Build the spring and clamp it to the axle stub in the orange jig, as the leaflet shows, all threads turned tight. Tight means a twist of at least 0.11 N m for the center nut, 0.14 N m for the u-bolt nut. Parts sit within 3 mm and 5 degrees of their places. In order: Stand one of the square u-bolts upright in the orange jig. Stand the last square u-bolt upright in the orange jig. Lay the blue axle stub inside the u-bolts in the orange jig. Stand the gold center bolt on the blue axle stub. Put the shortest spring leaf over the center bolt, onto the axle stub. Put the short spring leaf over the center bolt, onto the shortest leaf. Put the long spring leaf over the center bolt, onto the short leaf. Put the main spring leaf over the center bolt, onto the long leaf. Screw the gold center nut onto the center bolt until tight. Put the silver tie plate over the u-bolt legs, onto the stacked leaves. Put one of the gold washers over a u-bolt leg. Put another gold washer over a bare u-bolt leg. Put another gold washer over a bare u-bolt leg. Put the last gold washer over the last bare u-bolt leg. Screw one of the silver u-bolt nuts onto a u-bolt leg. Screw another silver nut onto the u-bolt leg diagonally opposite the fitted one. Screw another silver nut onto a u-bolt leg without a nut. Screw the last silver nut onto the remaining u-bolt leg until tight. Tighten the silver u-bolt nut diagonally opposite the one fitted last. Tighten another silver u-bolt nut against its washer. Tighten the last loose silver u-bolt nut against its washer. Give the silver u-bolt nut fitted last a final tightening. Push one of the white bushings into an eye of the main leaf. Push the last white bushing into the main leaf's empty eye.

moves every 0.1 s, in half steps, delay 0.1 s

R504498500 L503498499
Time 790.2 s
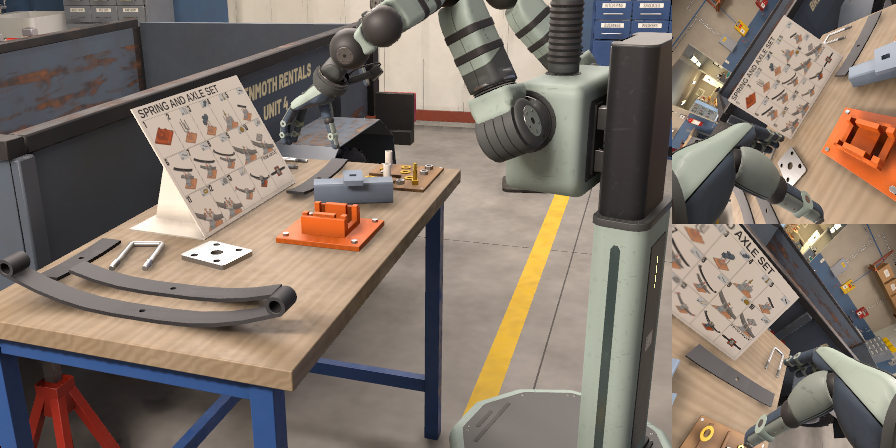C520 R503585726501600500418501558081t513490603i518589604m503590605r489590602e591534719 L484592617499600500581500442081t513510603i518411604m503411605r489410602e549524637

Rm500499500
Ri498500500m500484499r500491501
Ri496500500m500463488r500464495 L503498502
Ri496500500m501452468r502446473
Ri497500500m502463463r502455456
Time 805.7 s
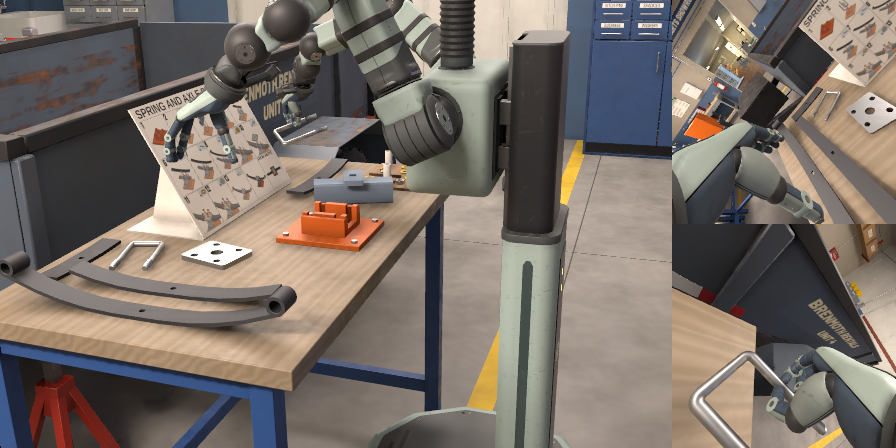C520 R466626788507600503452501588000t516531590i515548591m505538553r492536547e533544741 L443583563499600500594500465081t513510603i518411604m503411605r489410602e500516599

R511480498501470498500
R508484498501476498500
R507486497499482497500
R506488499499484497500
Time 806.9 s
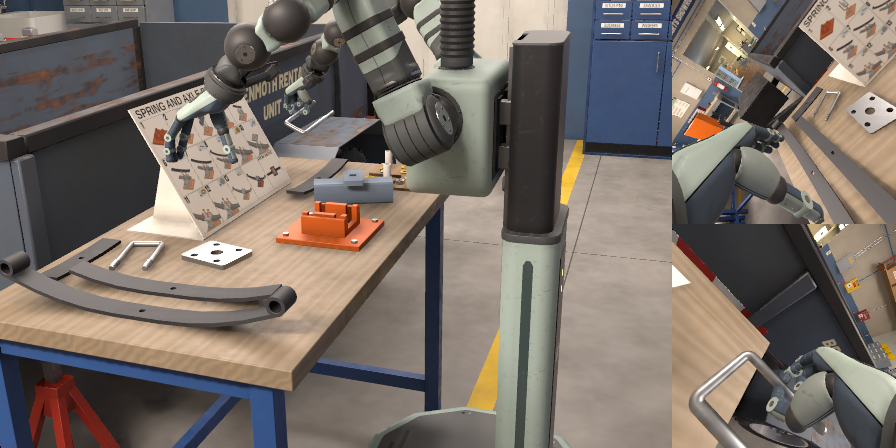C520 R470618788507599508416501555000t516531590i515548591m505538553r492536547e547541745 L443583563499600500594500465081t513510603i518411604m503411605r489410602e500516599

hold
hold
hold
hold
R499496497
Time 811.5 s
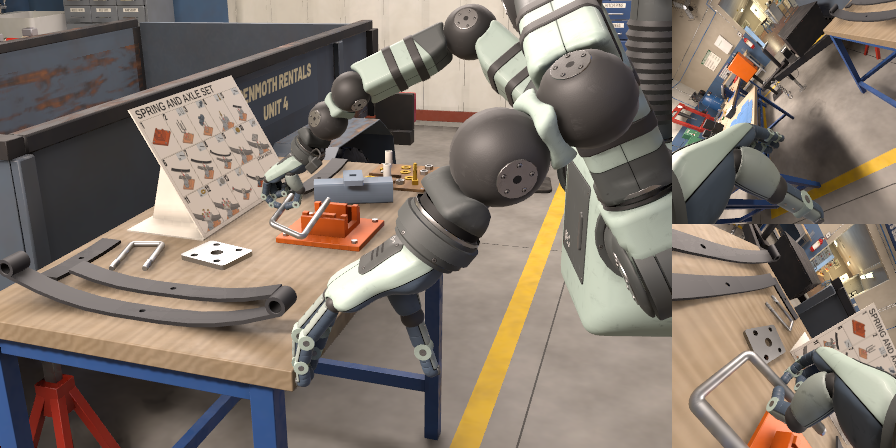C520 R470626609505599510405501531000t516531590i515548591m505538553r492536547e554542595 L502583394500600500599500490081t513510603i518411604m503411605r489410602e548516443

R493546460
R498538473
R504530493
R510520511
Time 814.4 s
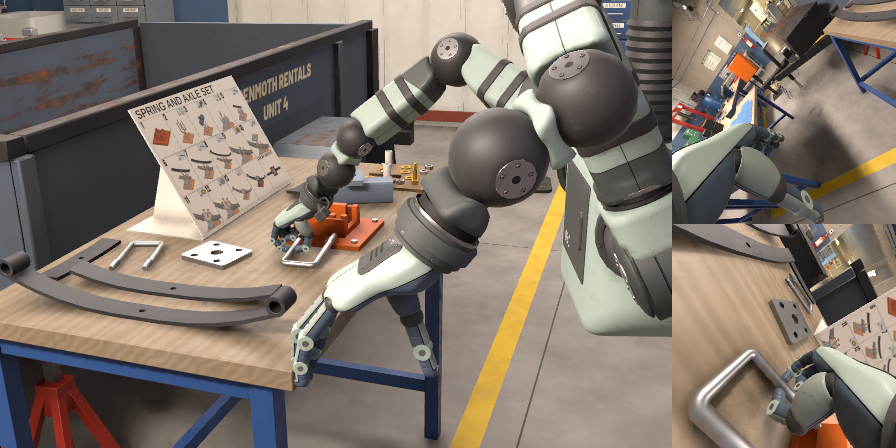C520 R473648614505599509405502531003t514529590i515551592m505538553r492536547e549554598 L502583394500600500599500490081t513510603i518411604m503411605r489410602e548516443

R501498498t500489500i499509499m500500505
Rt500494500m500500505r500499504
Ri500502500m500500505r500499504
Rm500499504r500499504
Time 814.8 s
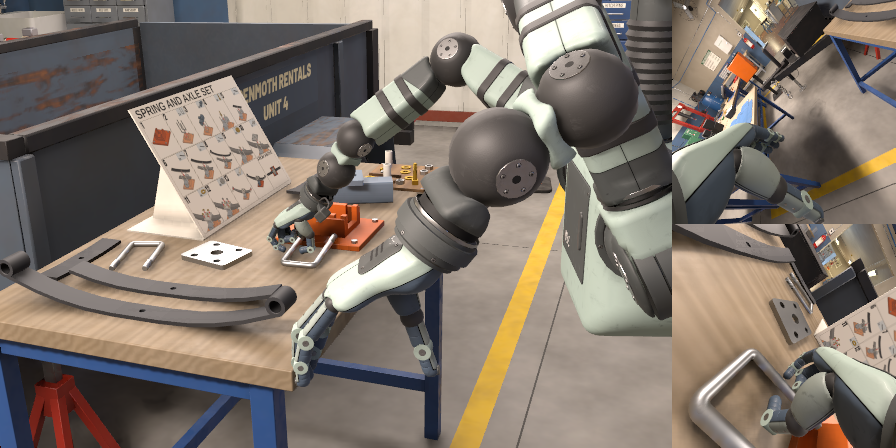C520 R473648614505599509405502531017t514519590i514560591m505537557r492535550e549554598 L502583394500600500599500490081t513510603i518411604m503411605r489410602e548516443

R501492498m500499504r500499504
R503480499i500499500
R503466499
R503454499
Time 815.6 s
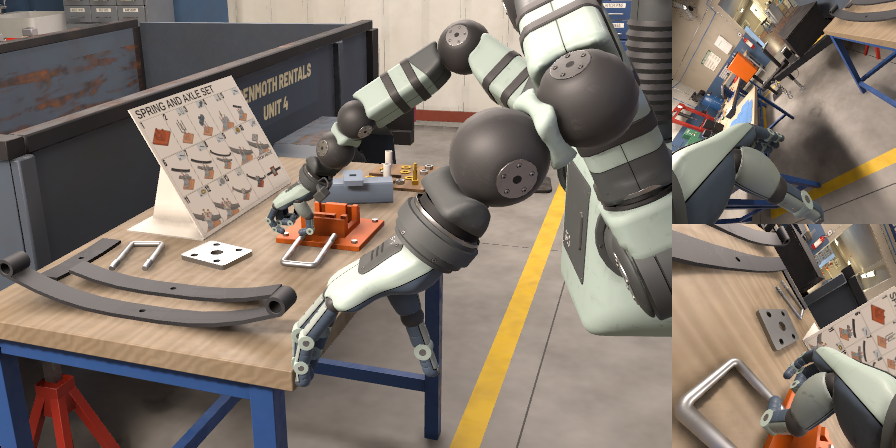C520 R473639614505599510405501531016t514519590i514559591m505536562r492534555e552549598 L502583394499600500599500490081t513510603i518411604m503411605r489410602e548516443

hold
hold
Rt500500501i500501502
Rt500495507i500507509m499501510
Rt500485513i501518513m499512529
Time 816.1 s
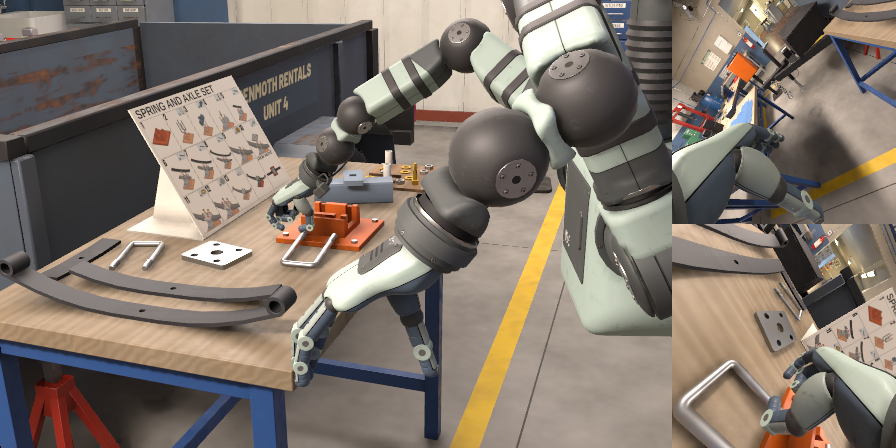C520 R473637614505599509405502531017t514519591i514560592m505536563r492534555e553548598 L502583394500600500599500490081t513510603i518411604m503411605r489410602e548516443

Rt499476512i504525511m499531540
Rt500476506i506521504m501549532
Rt499484501i504509501m501538516
Ri503504499m501525502
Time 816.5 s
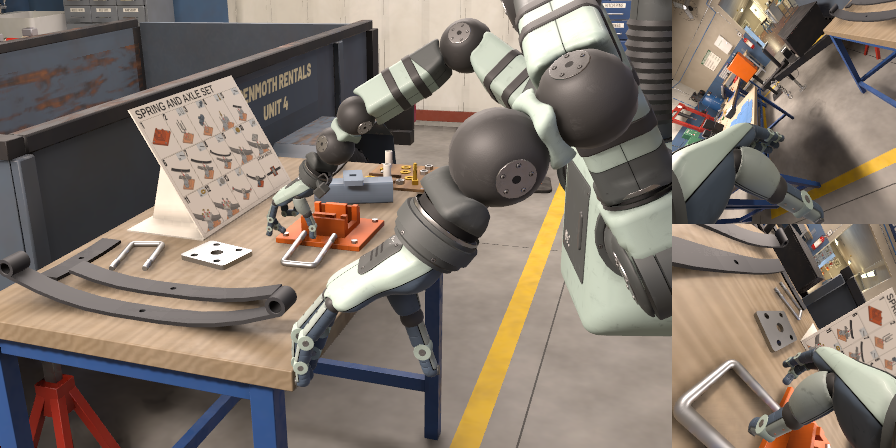C520 R473637614505599509405502531072t514495604i518587605m505571605r492534555e553548598 L502583394500600500599500490081t513510603i518411604m503411605r489410602e548516443

Rt499497499m500512499
hold
Rm500504500
R506498502496500502500t500499500
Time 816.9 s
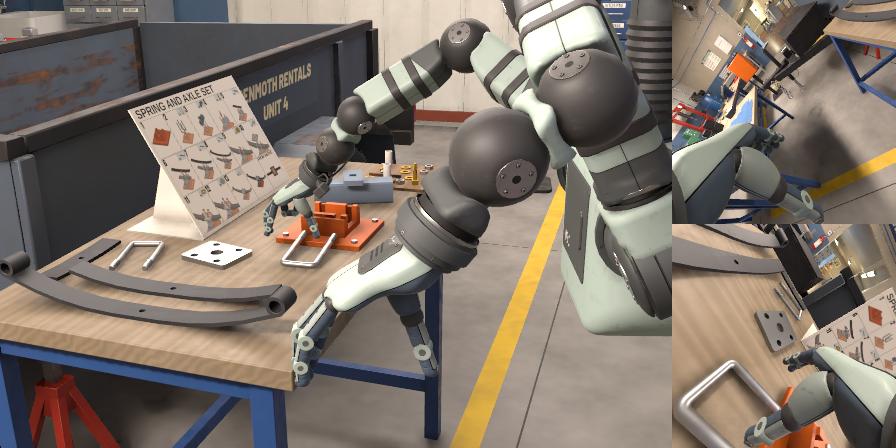C520 R473637614505599509405502531081t513490603i520589604m505588605r492534555e553548598 L502583394500600500599500490081t513510603i518411604m503411605r489410602e548516443

R514500504490500505500
R525506509482500510500
R536510514474500512500
R538512515471500512500
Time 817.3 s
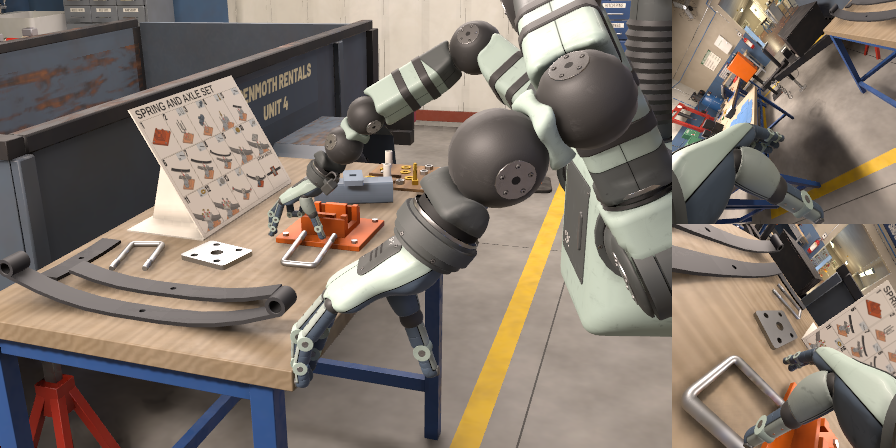C520 R476638615500600500405500531081t513489603i520589604m505590605r492534555e558550602 L502583394500600500599500490081t513510603i518411604m503411605r489410602e548516443

R535514513472498513500
R525516506479498510500
R515522503490500505500
R507522500
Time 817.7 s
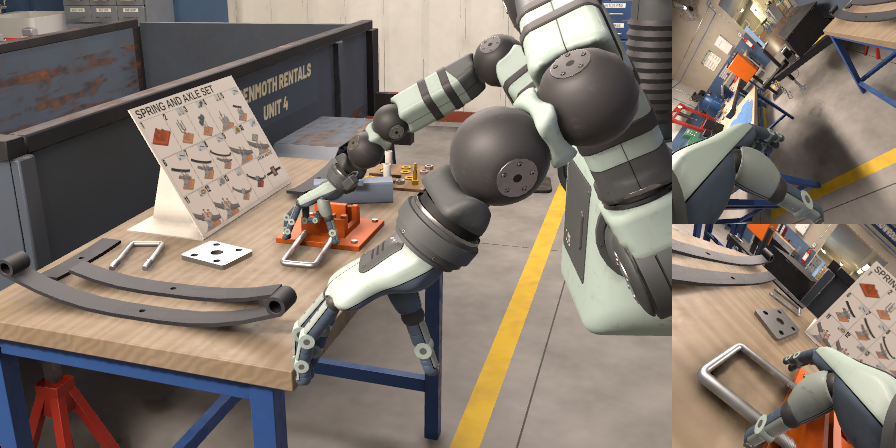C520 R482641617493598483405498531081t513489603i520589604m505590605r492534555e569557611 L502583394499600499599500490081t513510603i518411604m503411605r489410602e548516443

R503520499
R501512498500500500500
hold
hold
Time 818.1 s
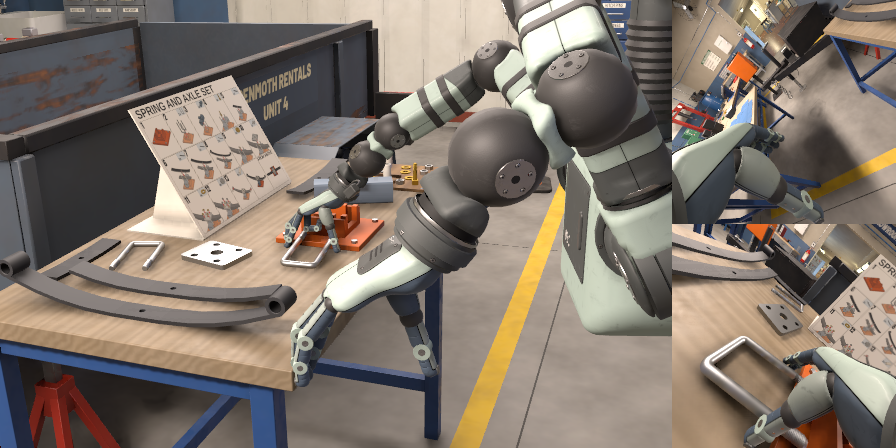C520 R482646617492598481405498531081t513489603i520589604m505590605r492534555e569560612 L502583394500600499599500490081t513510603i518411604m503411605r489410602e548516443

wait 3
R502498497
hold
hold
Ri500499500m500499500
Rt500504501i500496501m500495500
Rt500505501i500495501m500494500
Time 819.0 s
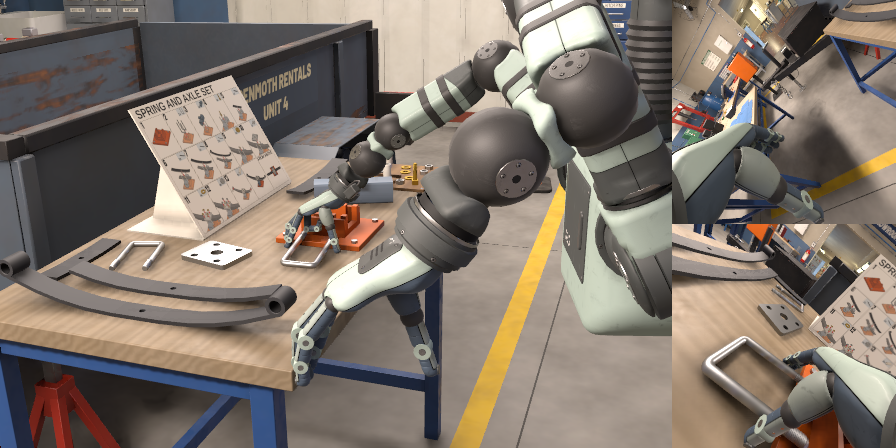C520 R482646617492598481405498531081t513489603i520588604m505589605r492534555e569560612 L502583394500600499599500490081t513510603i518411604m503411605r489410602e548516443

Ri500493501m500494500
Rt500505500i500494500m500494500
Rt500506500i500497500m500494500
Rt500506500i500501500m500494500
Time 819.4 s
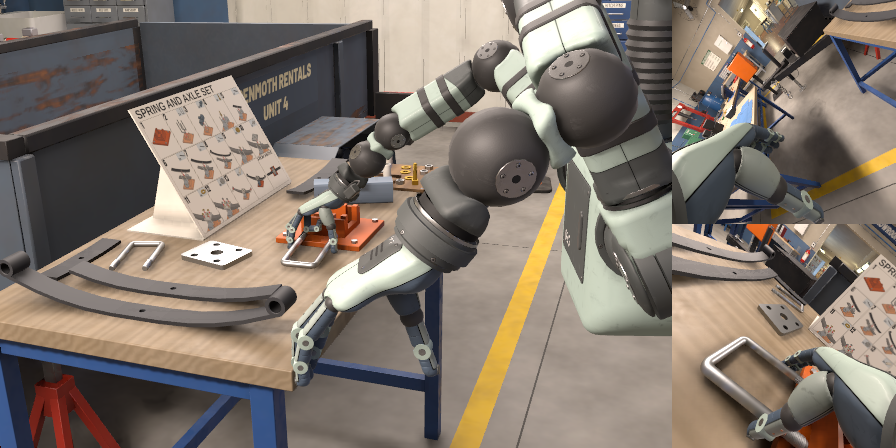C520 R482646617492598481405498531074t513495604i520582605m505582605r492534555e569560612 L502583394500600499599500490081t513510603i518411604m503411605r489410602e548516443

Rt499500500i500502500m500494500
Rt500503501i500497501m500499501
Rt500518501i500490501m500492500r500500499
Rt501534498i499483501m500487499r500500497
Rt502541495i499480500m500482497
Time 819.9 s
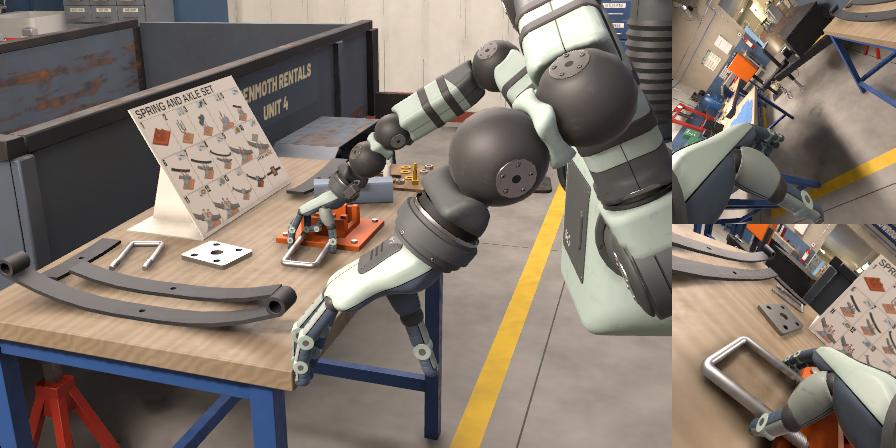C520 R482646617492598481405498531070t513497604i520582605m505578605r492534555e569560612 L502583394500600499599500490081t513510603i518411604m503411605r489410602e548516443

Ri498479501
R502492497504500498500i498477500m500481497r500500498
R500484496512500496500r500500498
R500478493519500496500r500500498
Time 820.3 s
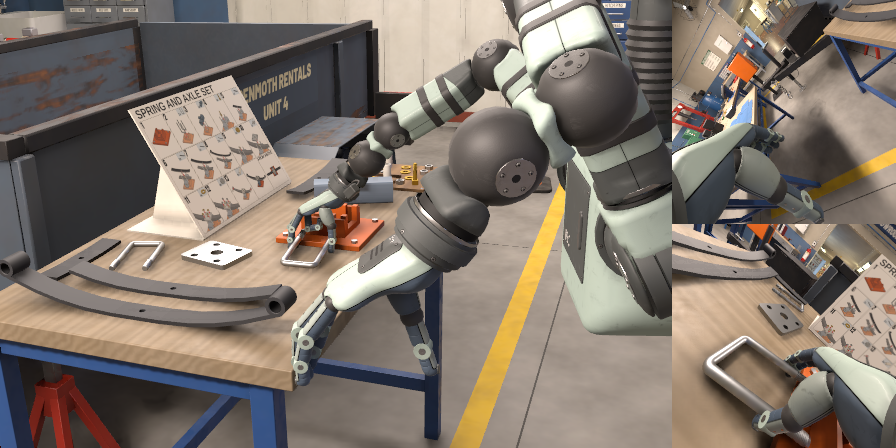C520 R482645617493598483405499531065t512502605i520582605m505577605r492534552e569559611 L502583394500600499599500490081t513510603i518411604m503411605r489410602e548516443

R499476490522500495500
R499476490520500494500t503537494m500485497r500500498
R499476490520500494500
R498478492520500494500
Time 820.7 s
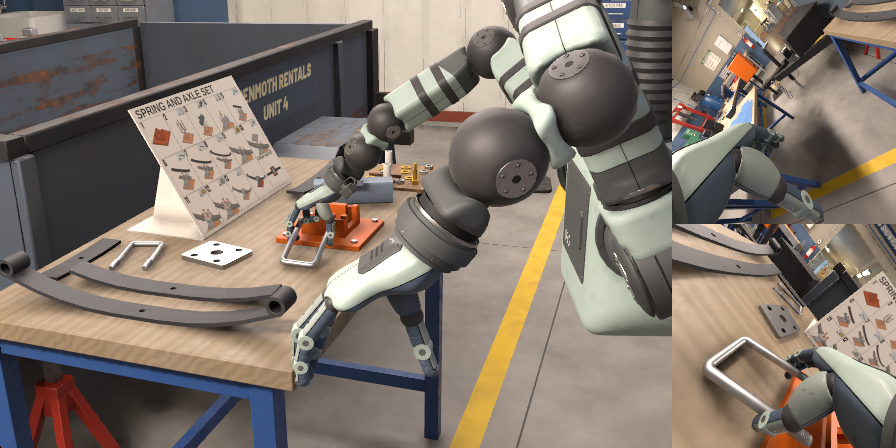C520 R482641616497600498405498530063t512502605i520581605m505573604r492534550e566553608 L502583394500600499599500490081t513510603i518411604m503411605r489410602e548516443

R499480490519500493500t504537494m500488499r500501498
R499480490518500495500
R499480487518500495500
R497480486520500494500
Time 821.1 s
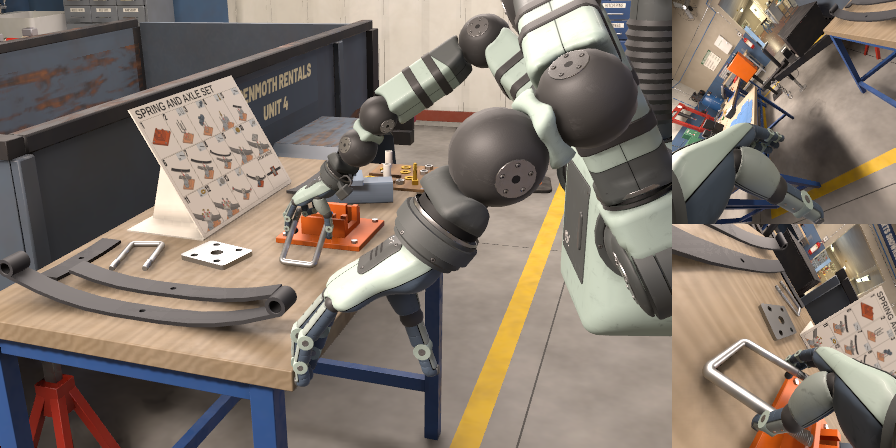C520 R482637615502599512405498530063t513502604i520582605m505573604r492535548e562547603 L502583394500600499599500490081t513510603i518411604m503411605r489410602e548516443

R496480483520500494500i499476500r500501499
R496482483519500493500
R498482484518500495500
R498484484518500495500e473490471
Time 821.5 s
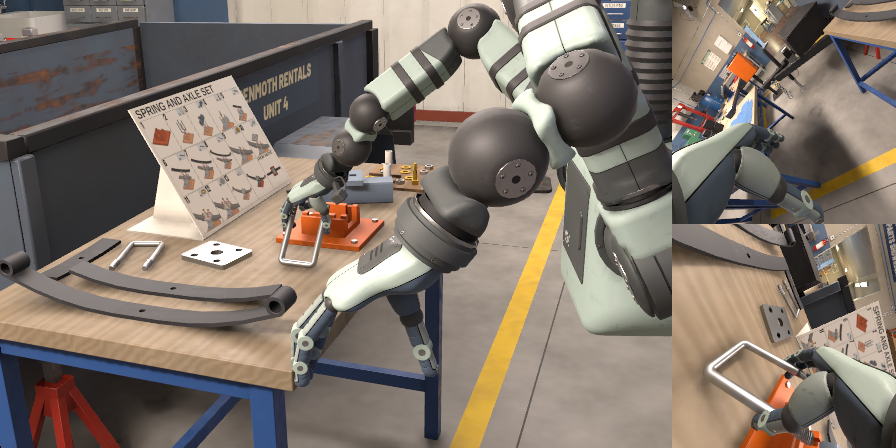C520 R481634612507596526404498530063t513502604i520582605m505573604r492536547e556542596 L502583394500600499599500490081t513510603i518411604m503411605r489410602e548516443

R498484484518500495500
R496484483519500493500
R496484481520500494500
R496486481520502494500
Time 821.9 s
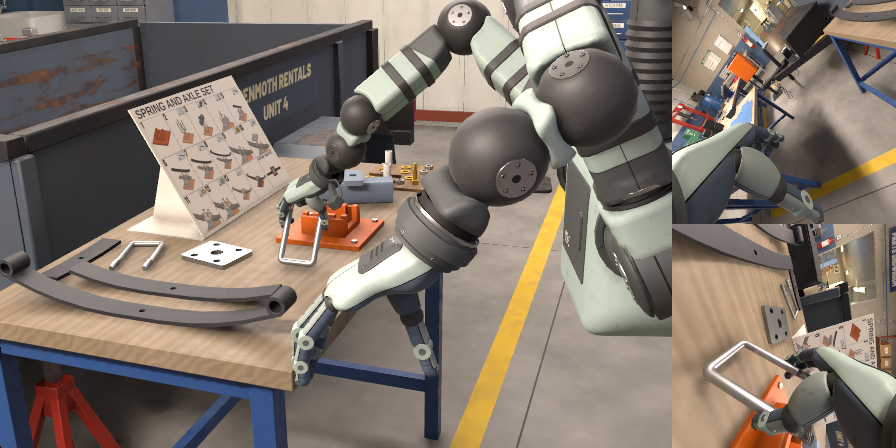C520 R480631610510592538404499529062t513502604i520582605m505573604r492536547e550539589 L502583394500600499599500490081t513510603i518411604m503411605r489410602e548516443

R496488483518502495500
R496490483518500495500
R496490481518500495500
R497490479520500494500
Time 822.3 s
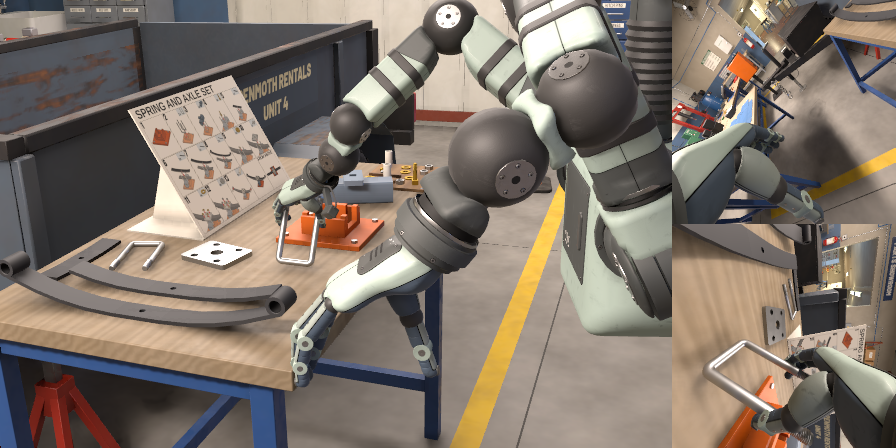C520 R479629606514584552404498529062t514502605i520582605m505573604r492536547e544538580 L502583394500600499599500490081t513510603i518411604m503411605r489410602e548516443

R496490481523500494500
R496492481524500492500
R496494481522500492500
R496496481523500491500t501536495
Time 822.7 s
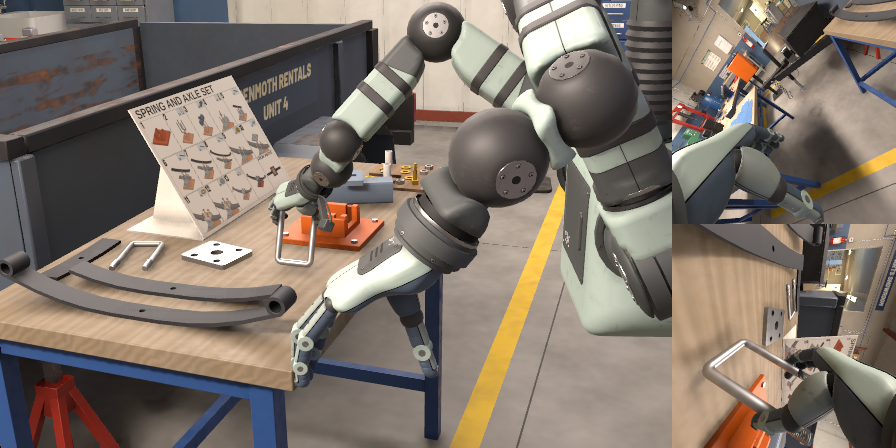C520 R478627603518575564404498529062t514502605i520582605m505573604r492536547e537539569 L502583394500600500599500490081t513510603i518411604m503411605r489410602e548516443

R496498481527500491500
R496498481524500492500
R498498484518500495500
R501498491511500498500
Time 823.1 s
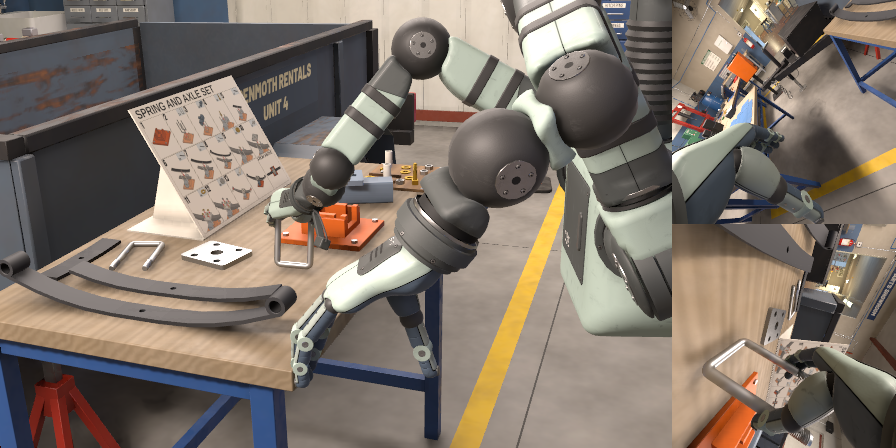C520 R477627599523560577404500529062t514502605i520581605m505573604r492536547e530543558 L502583393500600500599500490081t513510603i518411604m503411605r489410602e548516443

hold
hold
hold
hold
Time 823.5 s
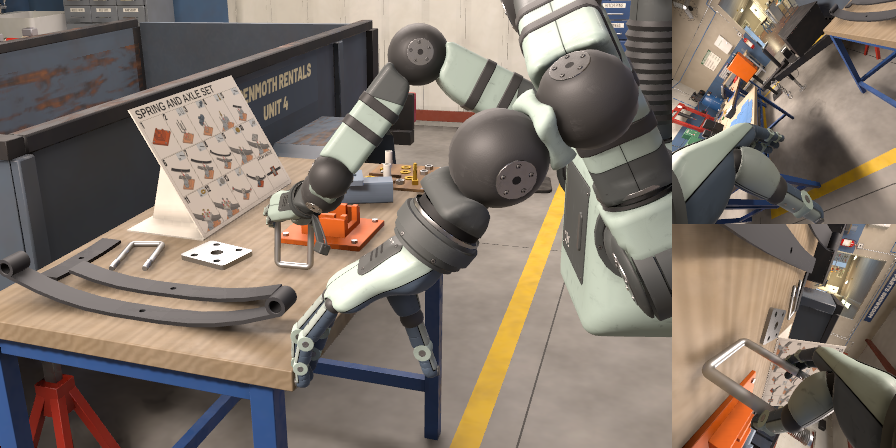C520 R477627599523557579404499529062t514502605i521581605m505573604r492536547e528545555 L502583393500600500599500490081t513510603i518411604m503411605r489410602e548516443

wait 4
R502498501
R503498502
hold
hold
R502496501
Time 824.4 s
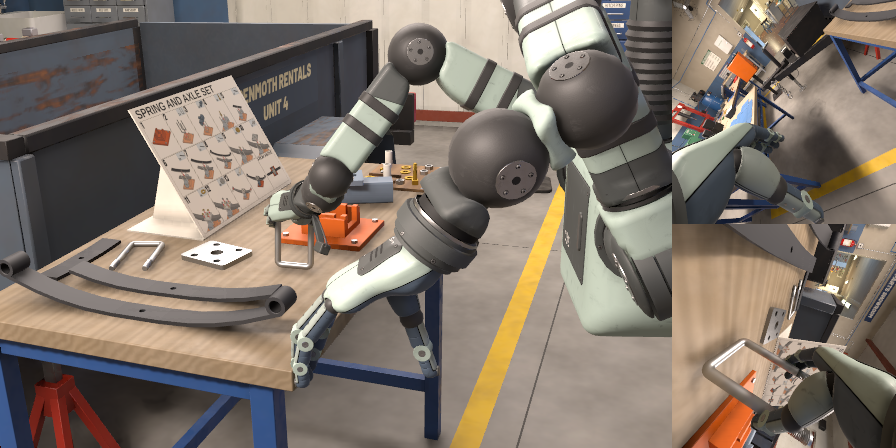C520 R477627599523557579404499529062t514502605i521581605m505573604r492536547e528545555 L502583393500600500599500490081t513510603i518411604m503411605r489410602e548516443

R502488504500494500500
R503478509501486498500
R505472518500472496500
R506472523502460494500
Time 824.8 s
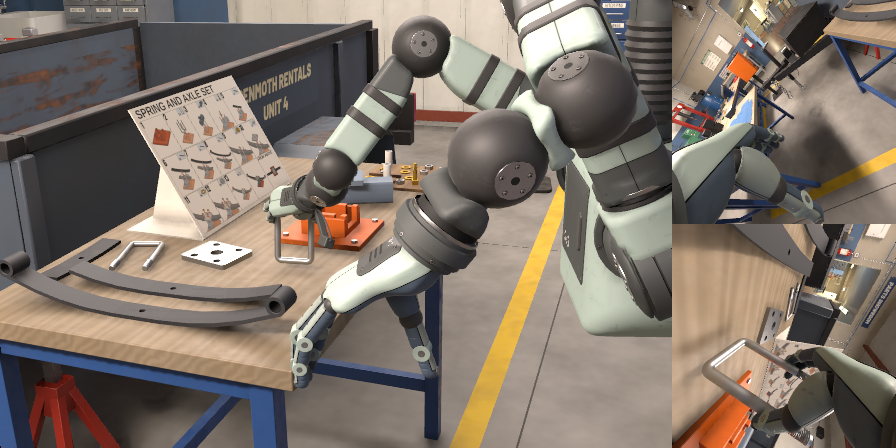C520 R476624601518556581402500522062t514502605i521581605m505573604r492536547e530542556 L502583393500600500599500490081t513510603i518411604m503411605r489410602e548516443

R508474529504454493500e553458565
R508476531504450493500e564462574
R507478533504448493500e574468581
R507478533506448494500
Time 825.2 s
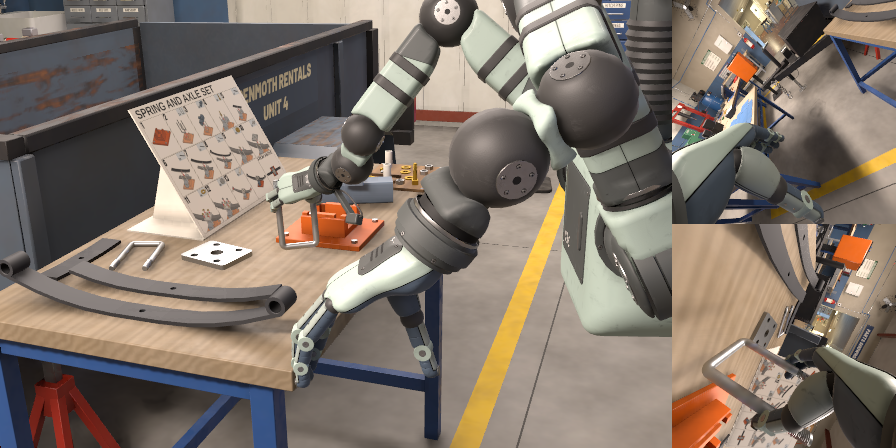C520 R477619607492554584401505487062t514502605i521581605m505573604r492536547e541533569 L502583393500600500599500490081t513510603i518411604m503411605r489410602e548516443

R507478533508448495500
R506480532507446497500
R504478534507446497500
R503478535508446498500
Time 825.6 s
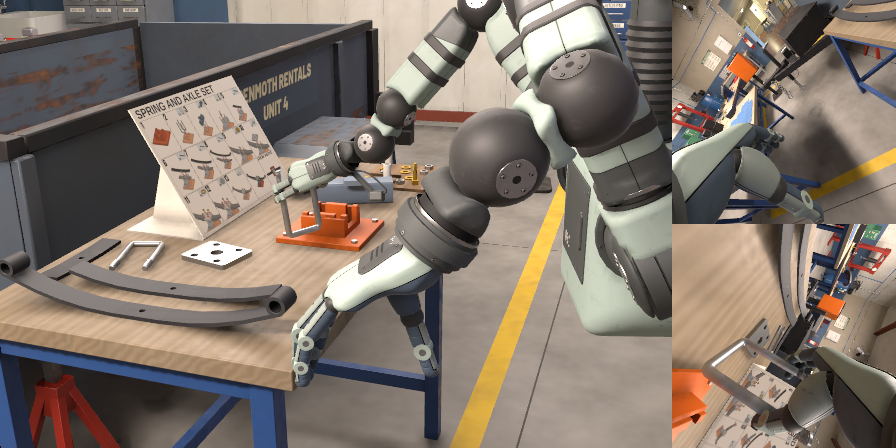C520 R477616613463552577413509452062t514502605i521581605m505573604r492536547e558530585 L502583394500600500599500490081t513510603i518411604m503411605r489410602e548516443

R503478535510446499500e548526555
R503478535510446499500e540530549
R507478538509448501500
R508480543509450501500
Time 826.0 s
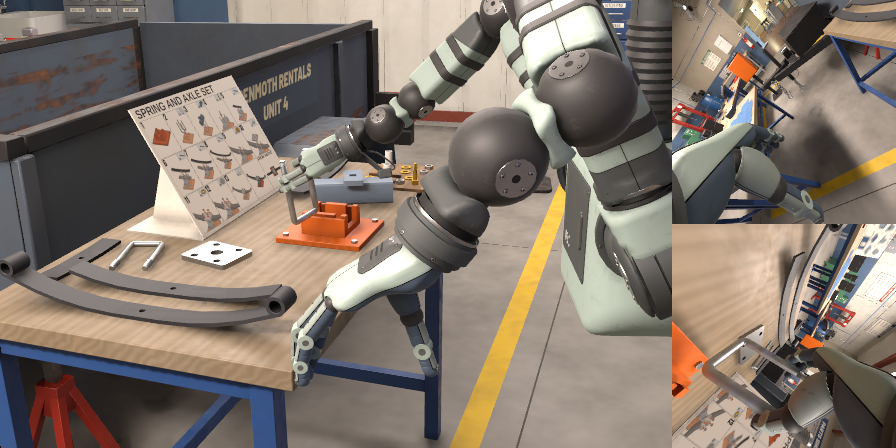C520 R476612621436548560438514423062t514502605i521581605m505573604r492536547e569535597 L502583394500600500599500490081t513510603i518411604m503411605r489410602e548516443

R512484548509460501500
R515488550506470502500
R518492542502482501500
R516494534502492501500
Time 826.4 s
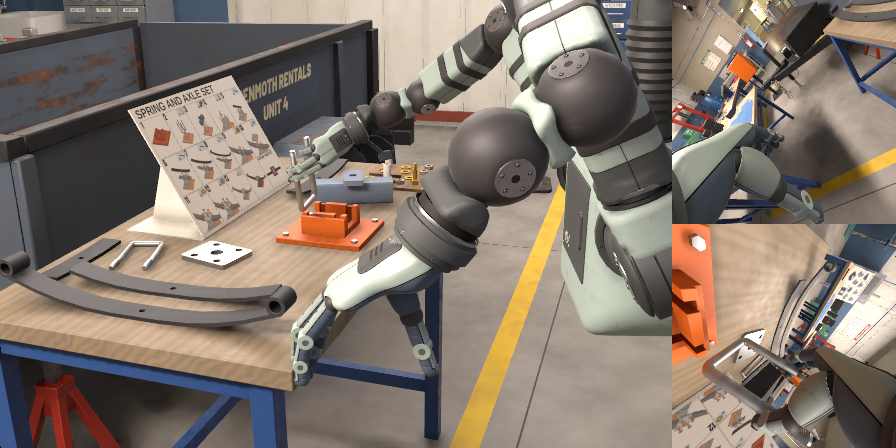C520 R477609630422545544459517410062t514502605i521581605m505573604r492536547e573542605 L502583394500600499599500490081t513510603i518411604m503411605r489410602e548516443

R518496535
R518498538
R516502534
R513506525
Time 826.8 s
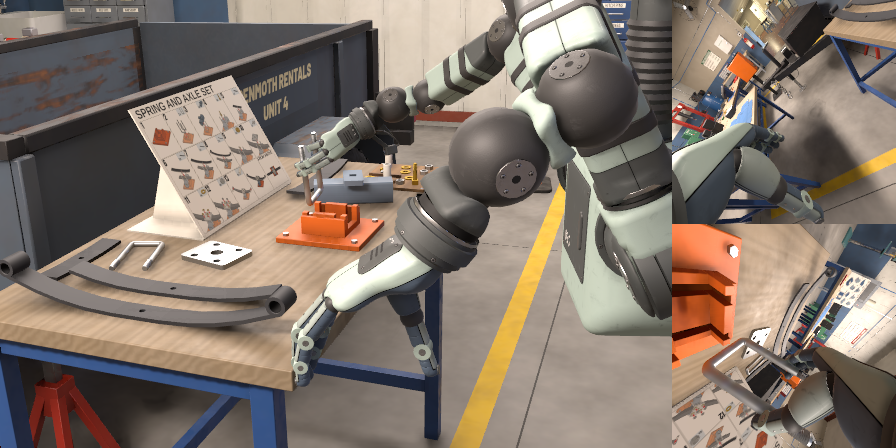C520 R481609639420544541462517409062t514502605i521581605m505573604r492536547e575547608 L502583394500600500599500490081t513510603i518411604m503411605r489410602e548516443

R507502512t500536494i497475500m501489499
R503498502
hold
hold
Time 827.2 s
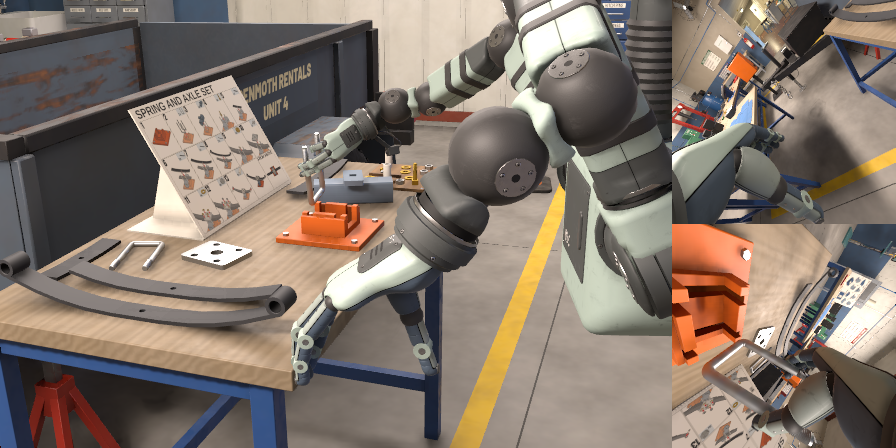C520 R482610642420544541462517409062t512502604i520581605m506573604r492536547e575550610 L502583394500600499599500490081t513510603i518411604m503411605r489410602e548516443

hold
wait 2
Rt503535495m500488499
hold
R503494495
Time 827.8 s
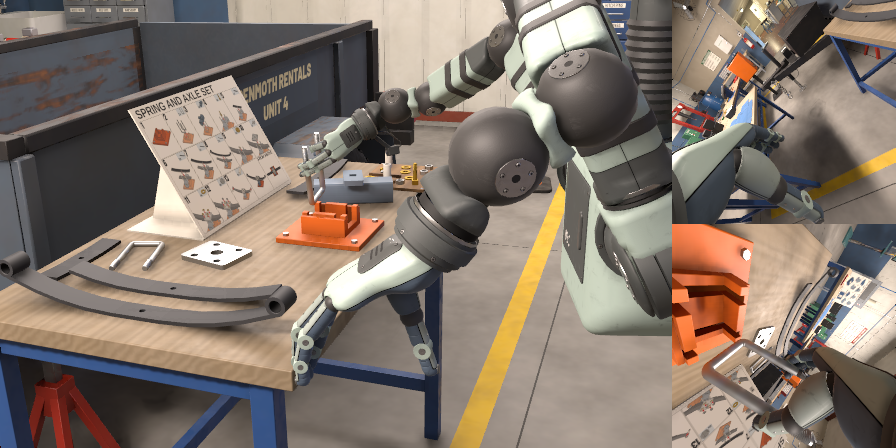C520 R482610642420544542462517409062t512502604i520581605m506573604r492536547e575550610 L502583394500600499599500490081t513510603i518411604m503411605r489410602e548516443

hold
hold
R502496497
hold
R502498497
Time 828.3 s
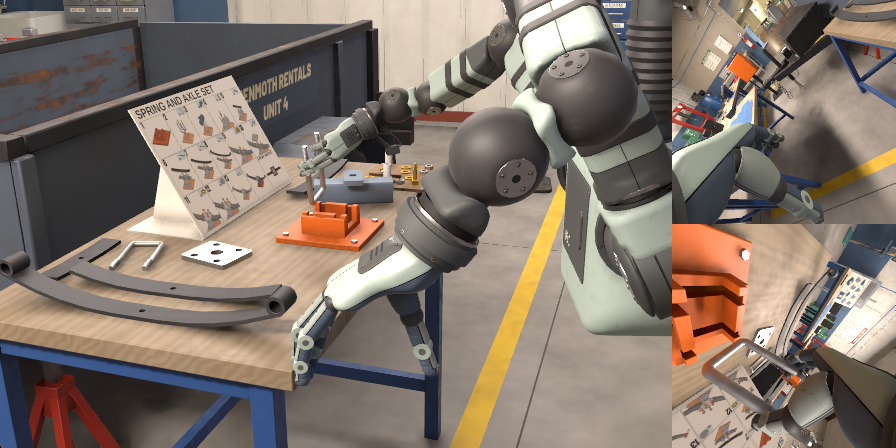C520 R482610642420544542462517409062t513502604i520581605m506573605r492536547e575550609 L502583394500600499599500490081t513510603i518411604m503411605r489410602e548516443

R501502498498500499500
R500508500
R500514500498500499500
R501518498
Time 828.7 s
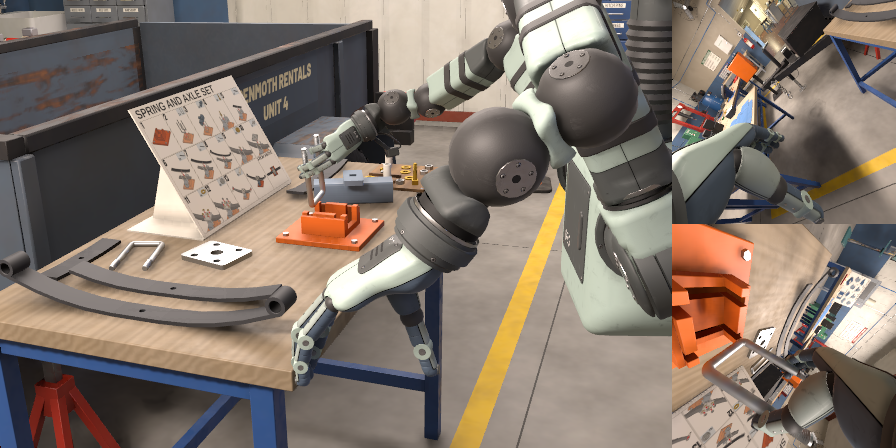C520 R482612642421545541462516409062t513502604i520581605m506573605r492536547e575551610 L502583394500600499599500490081t513510603i518411604m503411605r489410602e548516443

R502518497
R502516497
R502508494
R502502494
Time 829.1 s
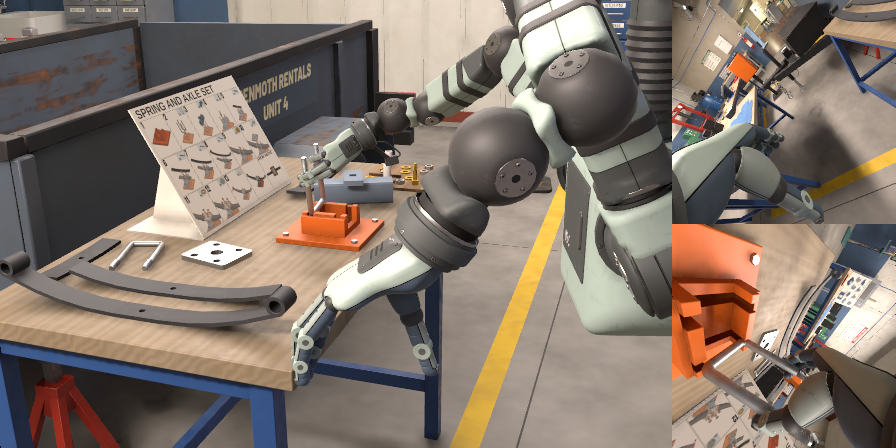C520 R481616642421545541462516409062t513502604i520581605m506573605r492536547e574553611 L502583394500600499599500490081t513510603i518411604m503411605r489410602e548516443

R502500494
R502498497497500501500
R504498498493500503500
R504498500493500503500
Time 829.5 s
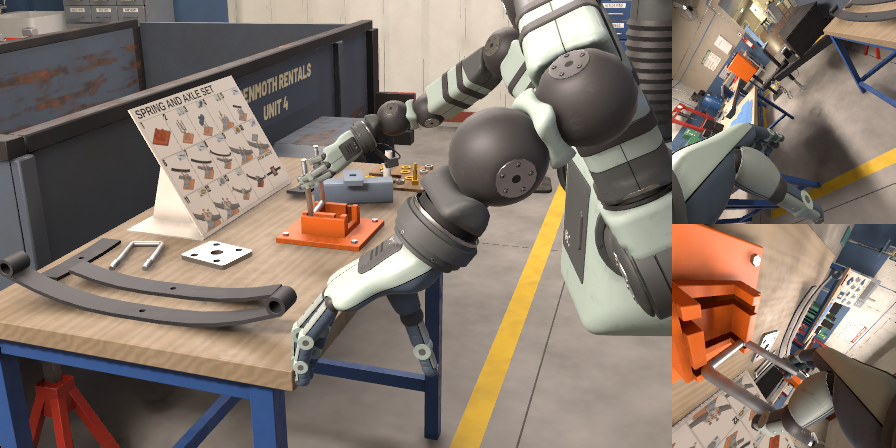C520 R481617642421546540462514409062t513502604i520581605m506573605r492536547e574554611 L502583394500600499599500490081t513510603i518411604m503411605r489410602e548516443

R504498500494500501500
hold
hold
hold
hold
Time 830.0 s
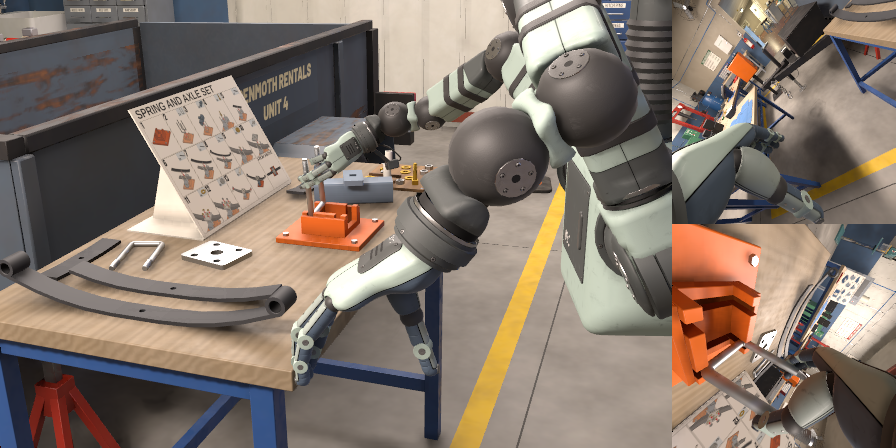C520 R482617643420546539462511408062t513502604i520581605m506572605r492536547e575556612 L502583394500600499599500490081t513510603i518411604m503411605r489410602e548516443

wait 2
R503498499493502503500t504536495m499489499
R504500505485502505500
R506502509481502507500
R507504507481502507500
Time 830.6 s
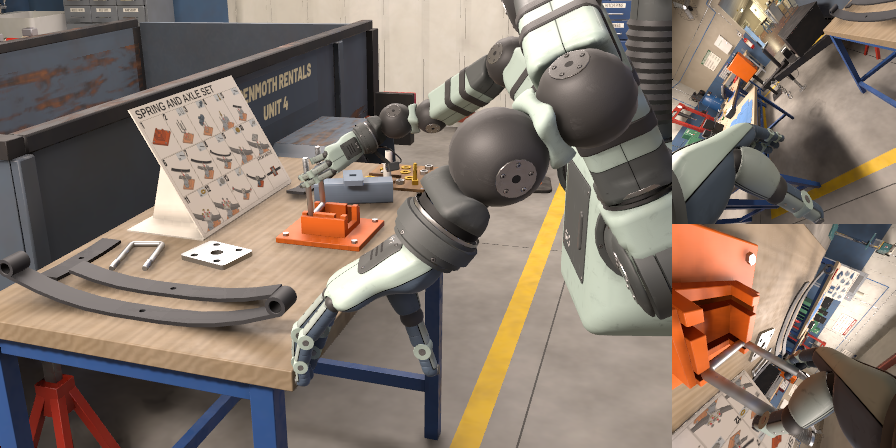C520 R482617644420547537461505408062t512502604i520581605m505572605r492536547e575558613 L502583394500600499599500490081t513510603i518411604m503411605r489410602e548516443

R505504503
R504504498
R502502497
R502500497
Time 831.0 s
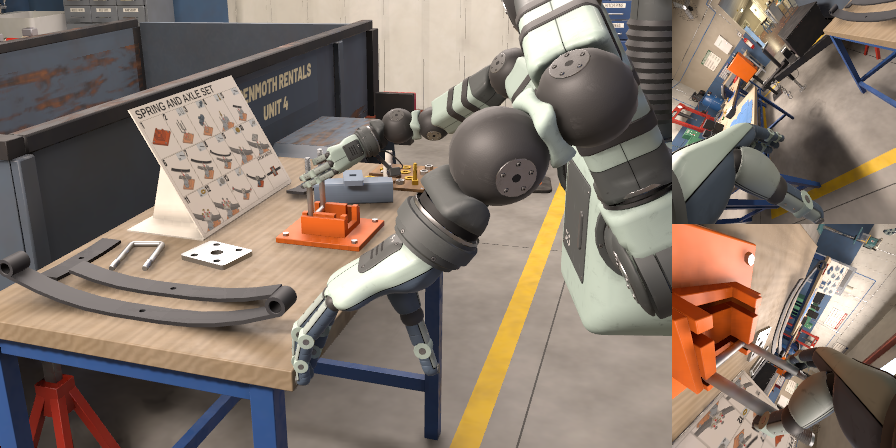C520 R482619645419547534460498408062t512502604i520581605m505572605r492536547e577564615 L502583394500600499599500490081t513510603i518411604m503411605r489410602e548516442

hold
hold
Rt506536495
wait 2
R502510497
R504522498
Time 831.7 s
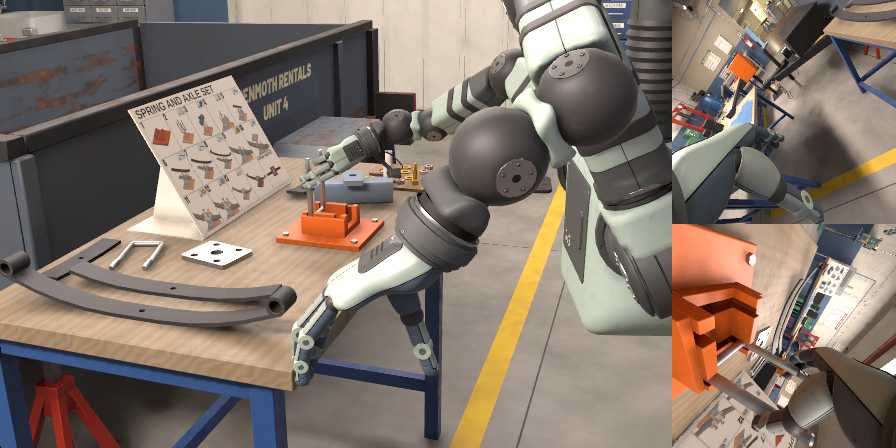C520 R482619645419547534460498408062t513502604i520581605m505572605r492536547e577564615 L502583394500600499599500490081t513510603i518411604m503411605r489410602e548516442

R504526498
R502520497
R502510497
hold
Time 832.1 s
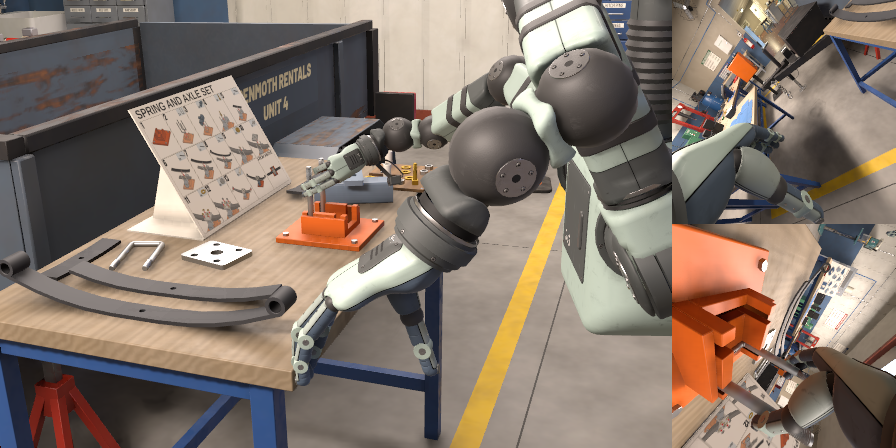C520 R483623645419547534460498408062t513502604i520581605m505572605r492536547e576567616 L502583394500600499599500490081t513510603i518411604m503411605r489410602e548516442

hold
R502482497
R502468497500500500500
R499456494503500499500e505474496
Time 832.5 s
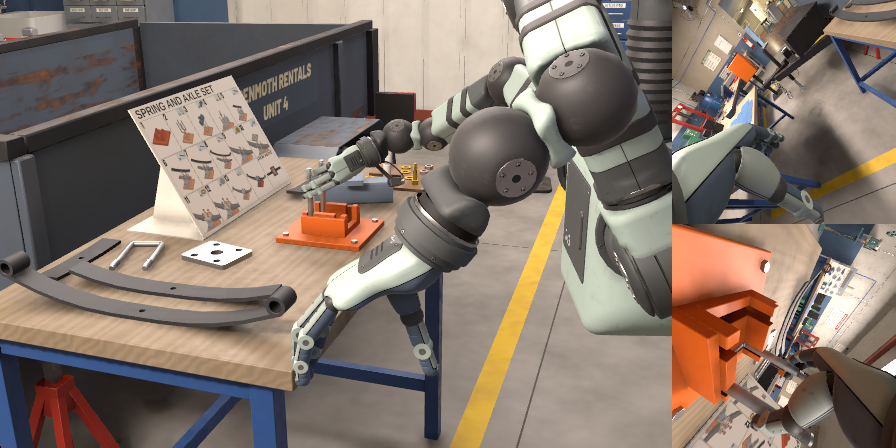C520 R483624645419547534460498408062t514501604i520581605m505572605r492536547e577567616 L502583394500600499599500490081t513510603i518411604m503411605r489410602e548516442

R499454490507500497500e503464492
R499456487513498494500
R498460484516498494500
R499468487515498495500
